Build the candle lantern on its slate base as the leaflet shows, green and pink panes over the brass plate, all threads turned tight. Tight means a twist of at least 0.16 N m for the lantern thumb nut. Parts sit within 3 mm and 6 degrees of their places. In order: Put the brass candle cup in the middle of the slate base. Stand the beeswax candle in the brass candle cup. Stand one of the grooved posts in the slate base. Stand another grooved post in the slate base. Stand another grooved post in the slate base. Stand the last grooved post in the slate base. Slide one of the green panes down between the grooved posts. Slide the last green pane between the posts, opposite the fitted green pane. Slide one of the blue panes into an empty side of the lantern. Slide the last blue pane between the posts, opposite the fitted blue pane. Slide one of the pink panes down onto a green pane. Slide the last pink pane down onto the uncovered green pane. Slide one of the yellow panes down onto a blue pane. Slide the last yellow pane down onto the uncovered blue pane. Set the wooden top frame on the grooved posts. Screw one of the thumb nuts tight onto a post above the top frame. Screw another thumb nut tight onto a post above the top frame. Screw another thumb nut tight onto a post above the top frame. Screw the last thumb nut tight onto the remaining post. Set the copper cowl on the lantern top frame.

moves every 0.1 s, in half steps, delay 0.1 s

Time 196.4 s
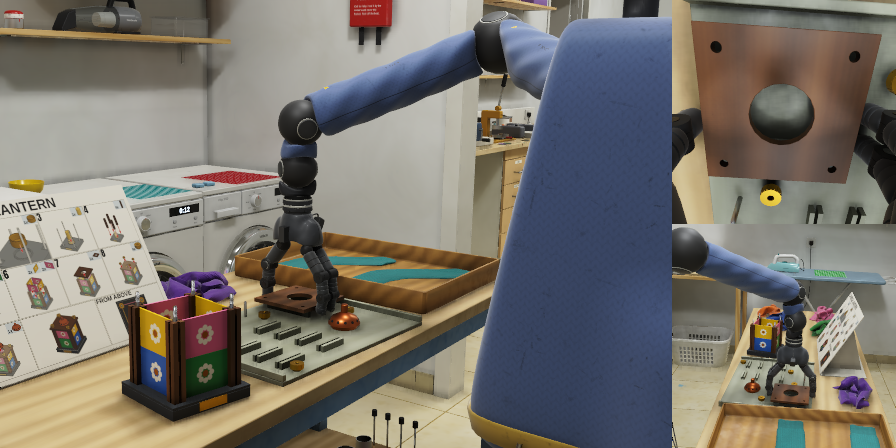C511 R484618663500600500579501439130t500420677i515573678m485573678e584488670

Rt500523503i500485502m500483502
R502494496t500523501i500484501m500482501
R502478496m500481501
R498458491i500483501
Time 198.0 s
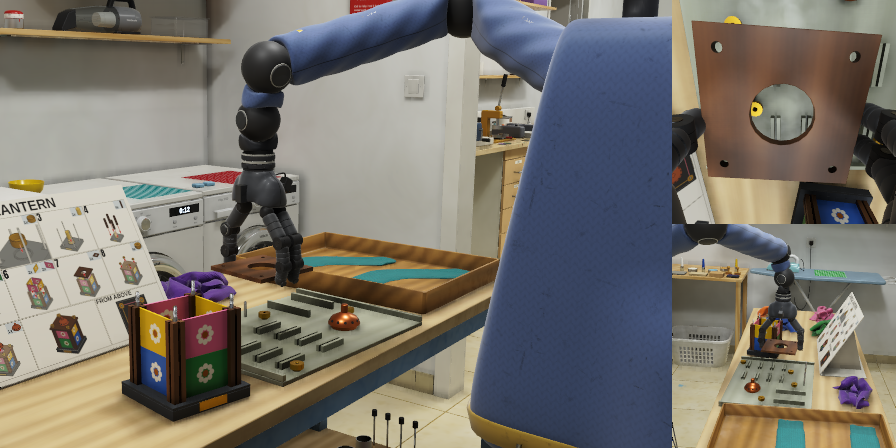C511 R467590615499600501575501434126t500423677i515572678m485571678e564471657

R465460400497502500500e443476458
R465462400497502500500e445452442
R466460401500504500500e445450439
R465460400500504500500e446466443
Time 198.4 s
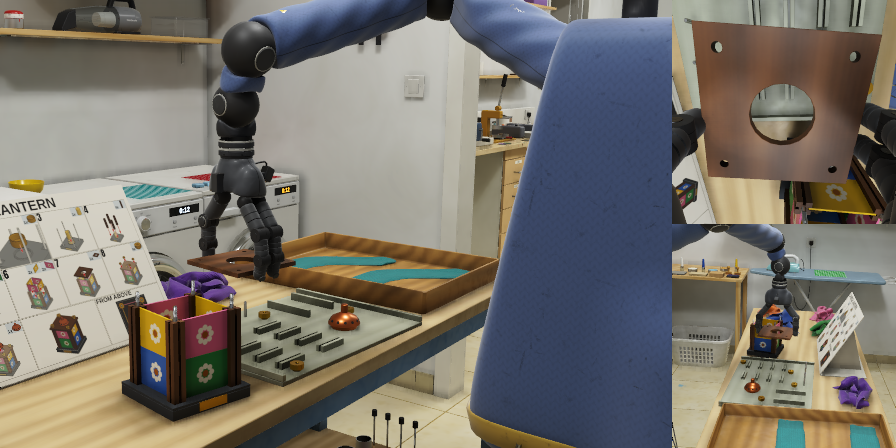C511 R460583595500600500573500432126t500423677i515572678m485571678e552464647

R466460401e447480450
R465462402498504501500e449484449
R466462401
R465464400500504500500
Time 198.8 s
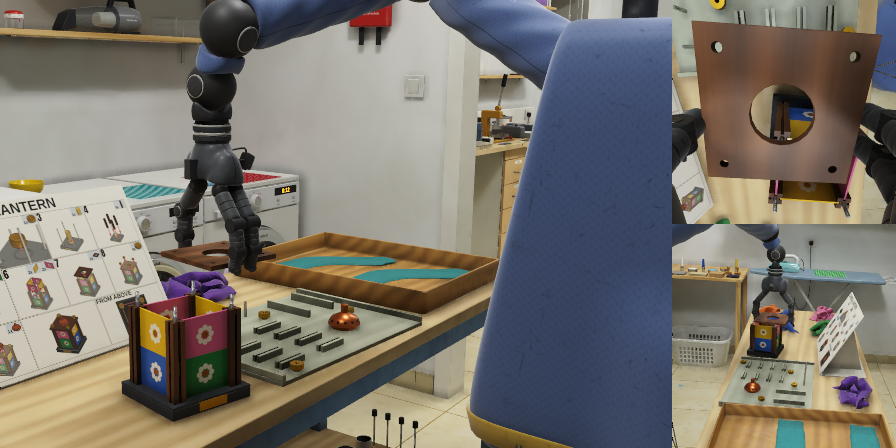C511 R453575574499600500571500430126t500423677i515572678m485571678e541457635

R464468398
R466480401500502500500e444494440
R474512423500502500500e450510458
R484542449498502501500e458530477
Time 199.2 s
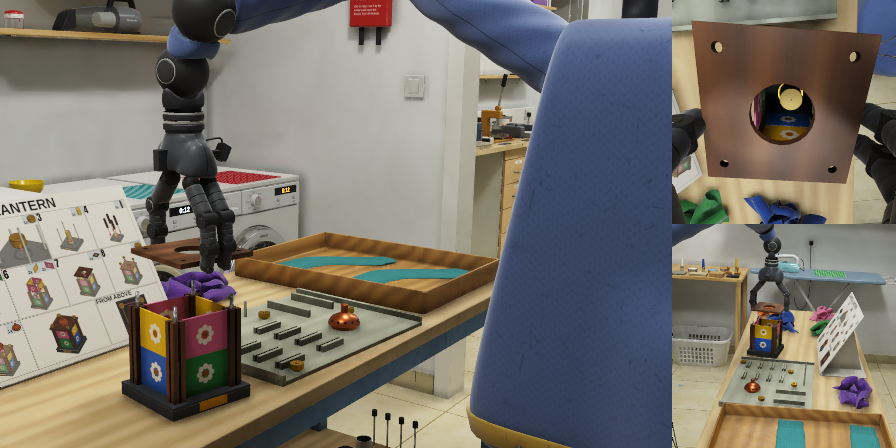C511 R445570554500600500570500429126t500423677i515572678m485571678e529454622

R493554475
R498544491
R502522499
hold
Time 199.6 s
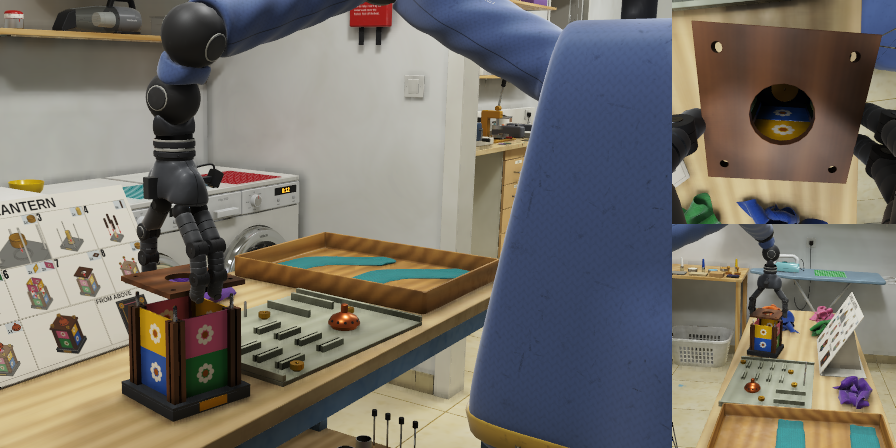C511 R444580550500600500570500428126t500423677i515572678m485571678e523460619

hold
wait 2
R500498497
hold
R502498496
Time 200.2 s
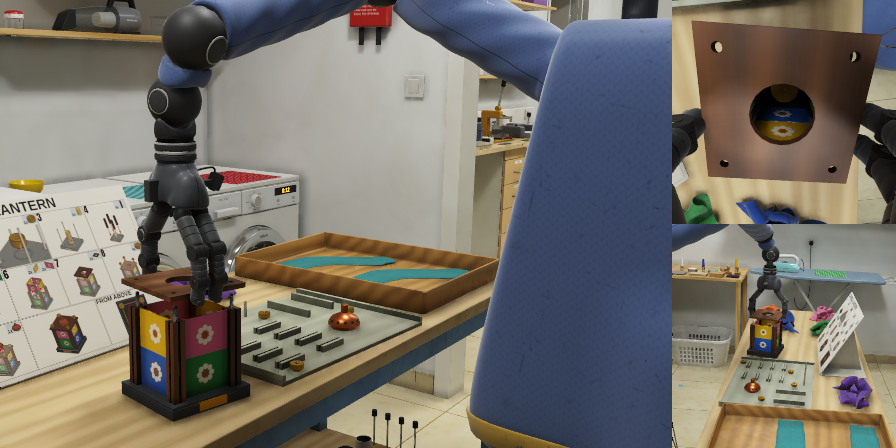C511 R444580550499600499570500428126t500423677i515572678m485571678e523461619

hold
hold
R502498499
hold
R500500497502500499500
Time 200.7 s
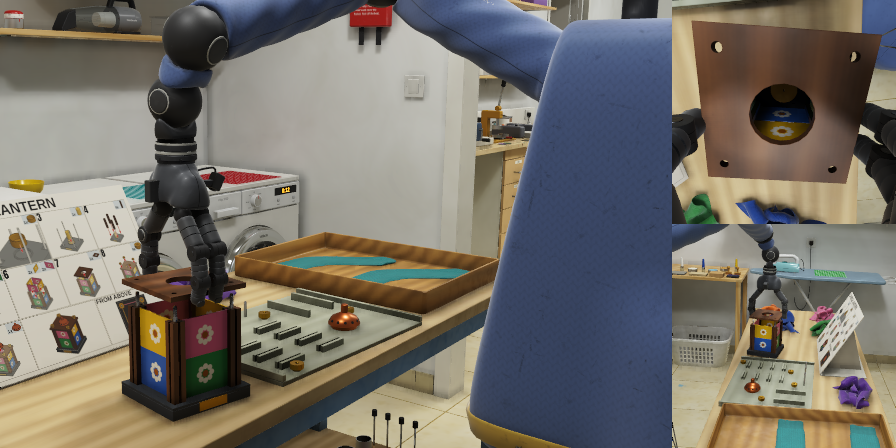C511 R444580550499600499570500428126t500423677i515572678m485571678e523461620

R501502494
R501504492502500499500
R501508494
R500508497
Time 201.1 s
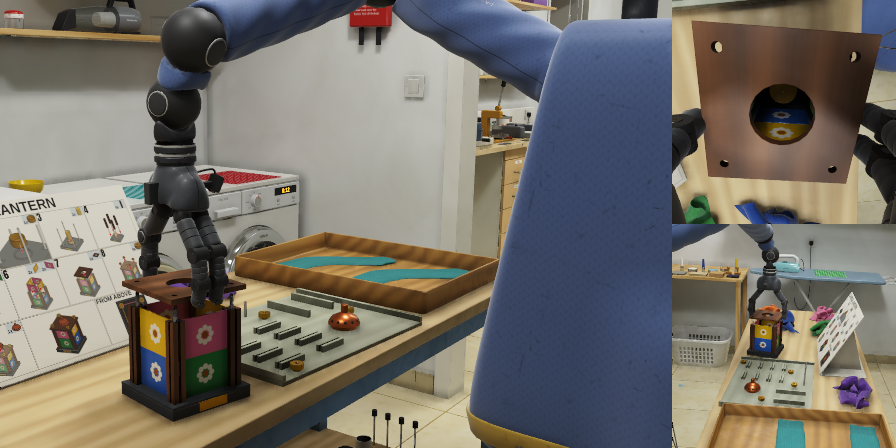C511 R444581549500600500570500428126t500423677i515572678m485571678e522461619

R502508499
R502508499
R502510496
R499510496
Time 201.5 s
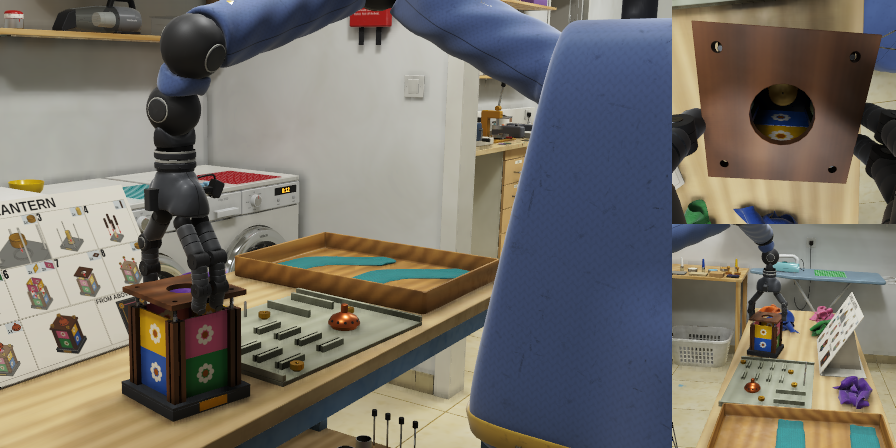C511 R444584550500600500570500428126t500423677i515572678m485571678e521463619

R500508497
R500508497
R502508496
R500508497
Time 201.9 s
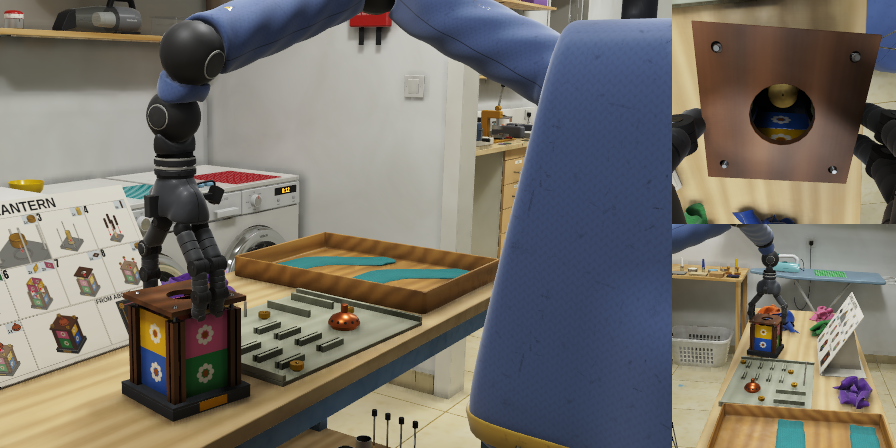C511 R444586550500600500570500428126t500423677i515572678m485571678e520464619

R500508497
R500508497
R500508497
R500506497
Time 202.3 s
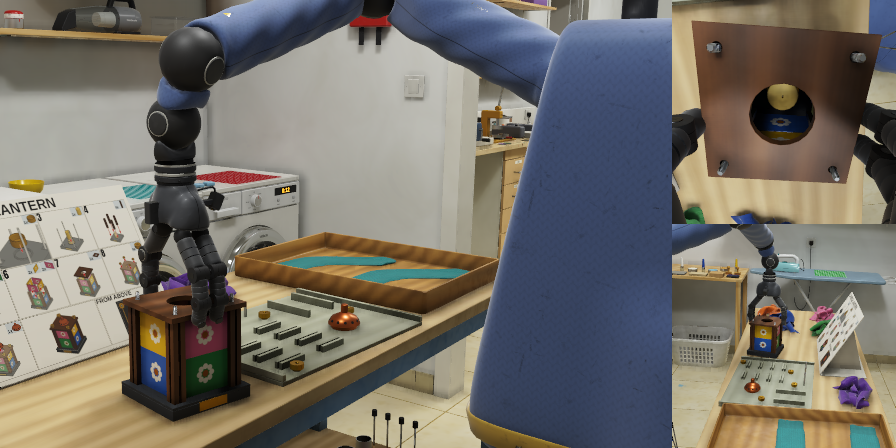C511 R444588550500600500570500428126t500423677i515572678m485571678e519466619

R500498497
hold
R500498497
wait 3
Rt500518502i500485502m500485502
Rt500512503i500491503m500490503
Rt500505504i500502503m500500503
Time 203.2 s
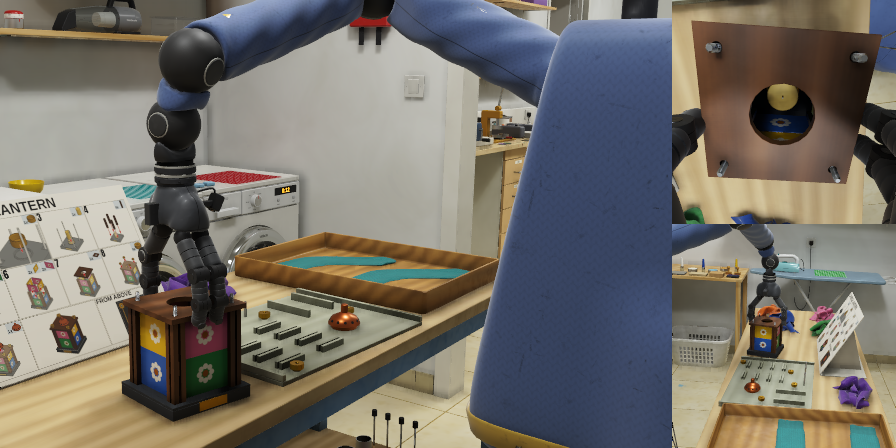C511 R444588550500600500570500428126t500423677i515572678m485571678e519466619

Rt500488500i500508501m500508502
Rt500486499i500512499m500513500
Ri500510499
Ri500509499m500509499
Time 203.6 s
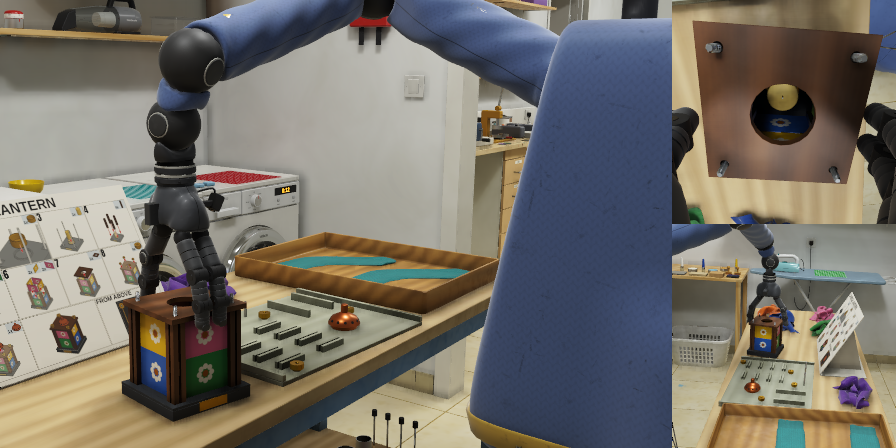C511 R444589550500600500570500428149t500411677i515582679m485583680e519466619

Rt500499500i500507499m500506499
Rt500499500m500504499
R500494497
R500478497
